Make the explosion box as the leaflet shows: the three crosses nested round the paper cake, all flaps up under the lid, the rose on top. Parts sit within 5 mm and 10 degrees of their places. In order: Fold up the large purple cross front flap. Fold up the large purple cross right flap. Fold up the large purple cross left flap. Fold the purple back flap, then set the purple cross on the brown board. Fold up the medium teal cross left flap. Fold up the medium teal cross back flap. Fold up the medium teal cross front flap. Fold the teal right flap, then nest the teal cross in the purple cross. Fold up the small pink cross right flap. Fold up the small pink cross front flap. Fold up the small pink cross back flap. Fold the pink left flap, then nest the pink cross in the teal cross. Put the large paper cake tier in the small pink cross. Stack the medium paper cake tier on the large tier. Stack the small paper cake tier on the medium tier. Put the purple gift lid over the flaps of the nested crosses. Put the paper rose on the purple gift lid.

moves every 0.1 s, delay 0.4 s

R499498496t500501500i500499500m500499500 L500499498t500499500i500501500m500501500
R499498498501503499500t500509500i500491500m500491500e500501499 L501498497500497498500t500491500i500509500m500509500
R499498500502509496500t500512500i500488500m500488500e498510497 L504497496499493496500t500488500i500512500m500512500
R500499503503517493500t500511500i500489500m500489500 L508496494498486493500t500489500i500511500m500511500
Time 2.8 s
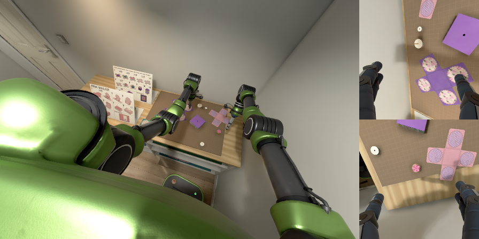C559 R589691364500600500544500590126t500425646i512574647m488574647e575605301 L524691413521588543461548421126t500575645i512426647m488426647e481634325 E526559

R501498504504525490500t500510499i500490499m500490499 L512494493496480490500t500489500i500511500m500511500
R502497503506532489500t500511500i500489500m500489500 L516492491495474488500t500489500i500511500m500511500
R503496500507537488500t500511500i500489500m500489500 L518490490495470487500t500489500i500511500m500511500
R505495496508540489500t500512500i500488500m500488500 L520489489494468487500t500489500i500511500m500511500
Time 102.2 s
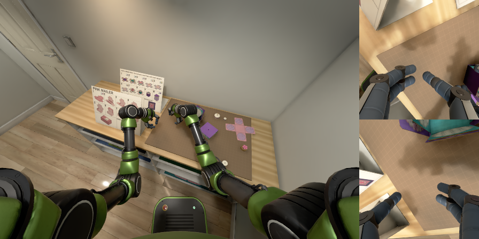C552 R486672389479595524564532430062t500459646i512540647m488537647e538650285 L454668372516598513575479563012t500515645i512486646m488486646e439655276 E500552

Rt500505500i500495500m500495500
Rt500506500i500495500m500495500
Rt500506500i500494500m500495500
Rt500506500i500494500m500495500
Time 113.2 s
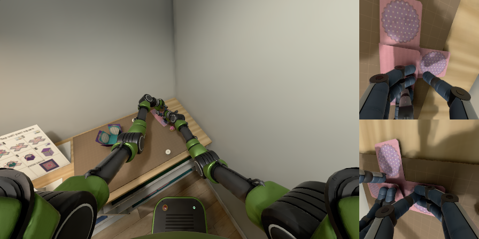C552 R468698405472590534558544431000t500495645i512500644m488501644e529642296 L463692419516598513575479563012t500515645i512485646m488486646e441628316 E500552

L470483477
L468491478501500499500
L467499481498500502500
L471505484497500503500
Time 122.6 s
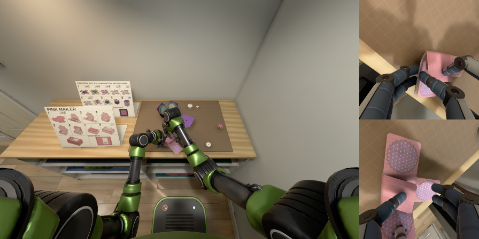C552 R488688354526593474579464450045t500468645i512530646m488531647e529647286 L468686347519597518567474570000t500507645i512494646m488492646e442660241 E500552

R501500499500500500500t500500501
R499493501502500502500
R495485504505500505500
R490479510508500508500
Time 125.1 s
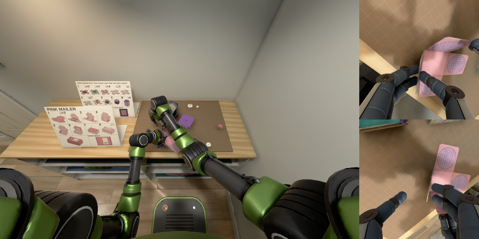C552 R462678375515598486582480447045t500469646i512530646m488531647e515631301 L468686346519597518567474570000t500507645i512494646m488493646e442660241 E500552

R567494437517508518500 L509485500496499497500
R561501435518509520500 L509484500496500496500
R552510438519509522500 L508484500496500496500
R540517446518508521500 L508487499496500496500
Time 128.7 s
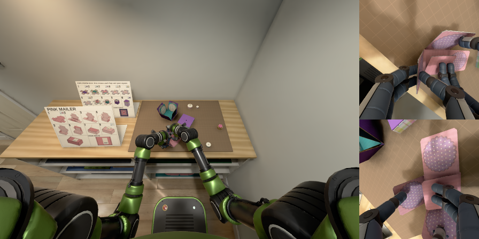C552 R482689365469590530564543436044t500469646i512530646m488529646e546659259 L476687345518597519566474570000t500507645i512493646m488493646e441660240 E500552

R503490496499500499500
R507482493497500497500
R513477486495500495500
R518478481495500495500
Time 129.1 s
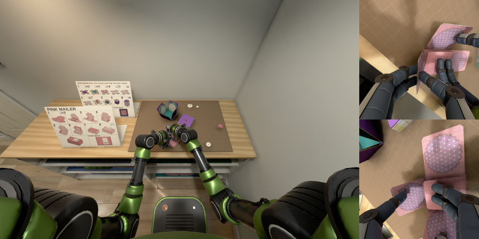C552 R481690366468589532563545437044t500469646i512530646m488529647e546659259 L476687345518597519566474570000t500507645i512493646m488493646e441660240 E500552

R523483476
R527491472497500497500
R532504468493500493500
R534513465489500489500
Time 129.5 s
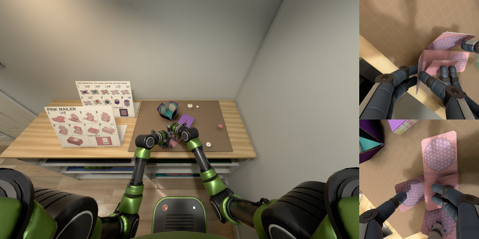C552 R484685363471591528565541435044t500469646i512530646m488530647e546659258 L476687345518597519566474570000t500507645i512493646m488493646e441660240 E500552

R534512466489500489500 Lm500507497
R529505470492500492500
R521500478
R510498487499500499500
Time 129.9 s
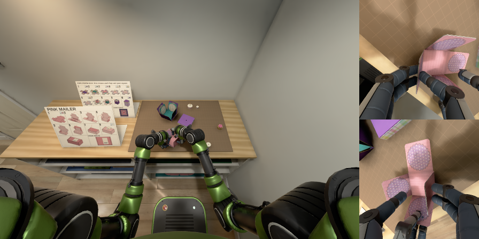C552 R493683353476594523567533433045t500469646i512530646m488530647e549660252 L476687345518597519566474570000t500507645i512493646m488493646e441660240 E500552

R492499499502500502500
R480500506504500503500t500506499i500495500m500494499
R480501507503500503500
Rt500506500m500495500
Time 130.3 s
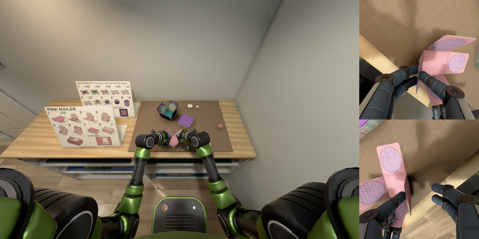C552 R502685344485598515569521431045t500469646i512530646m488530647e552660247 L476687345518597519566474570000t500507645i512493646m488493646e441660240 E500552

Rt500505500i500496500m500496500
Rt500504500i500496500m500496500
Rt500505500i500496500m500495500
Rt500505500i500496500m500495500
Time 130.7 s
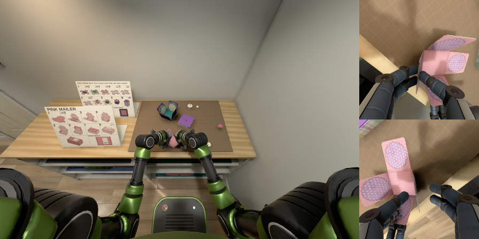C552 R498686345482597518568525431036t500473645i512527646m488526646e552660247 L476687345518597519566474570000t500507645i512493646m488493646e441660240 E500552

Rt500505500i500496500m500496500
Rt500505500i500496500m500495500
Rt500505500i500496500m500495500
Rt500505500i500496500m500495500
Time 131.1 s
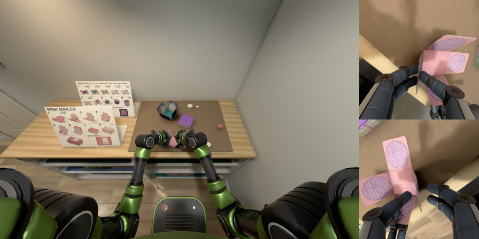C552 R497686346481597518568526431026t500479645i512522646m488521646e551660247 L476687345518597519566474570000t500507645i512493646m488493646e441660240 E500552

Rt500505500i500496500m500495500
Rt500505500i500496500m500495500
Rt500505500i500496500m500495500
Rt500505500i500496500m500495500
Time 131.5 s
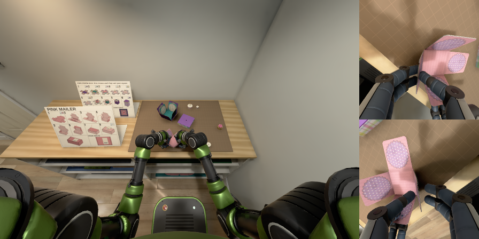C552 R497686346481597518568526431015t500485645i512518646m488516646e551660247 L476687345518597519566474570000t500507645i512493646m488493646e441660240 E500552

Rt500505500i500496500m500495500
Rt500501500i500496500m500495500
Ri500495500m500500499
Ri500495500m500500499
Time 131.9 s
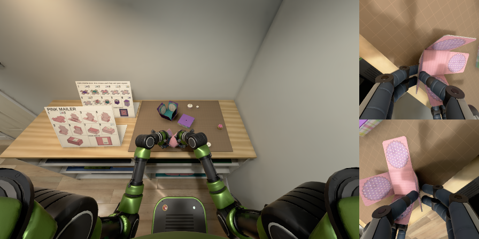C552 R497686346481597518568526431004t500491645i512513646m488510647e551660247 L476687345518597519566474570000t500507645i512493646m488493646e441660240 E500552

Ri500495500
Rt500504498i500499499m500496499
Rt500508497i500497498m500493498
Rt500512495i500494497m500491497
Rt500511495i500493497
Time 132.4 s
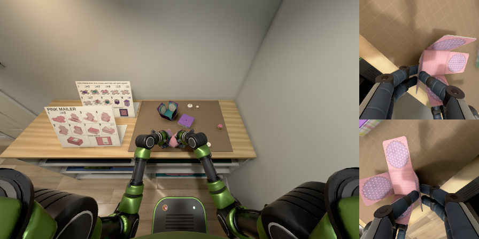C552 R497686346481597518568526431000t500492646i512508647m488509647e551660247 L476687345518597519566474570000t500507645i512493646m488493646e441660240 E500552

Ri500492496m500491496 Lt500495498i500505498m500505498
L500498499t500499500i500501500m500501500
L500497499t500501500i500499500m500499500
L500497499t500502500i500498500m500498500
L499496498t500503499i500496499m500497499
L498492497t500506500i500495500m500495500
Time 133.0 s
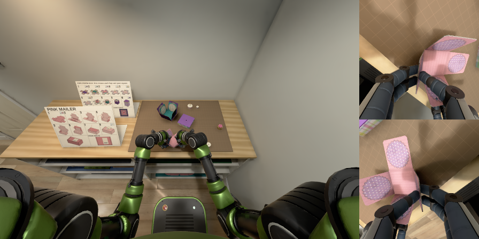C552 R497686346481597518568526431000t500494645i512507646m488508647e551660247 L476687345518597519566474570000t500507645i512493646m488493646e441660240 E500552

L497488496t500514500i500486500m500486500
L496482494t500520501i500481501m500480501
L495481494
L496485495i500490500
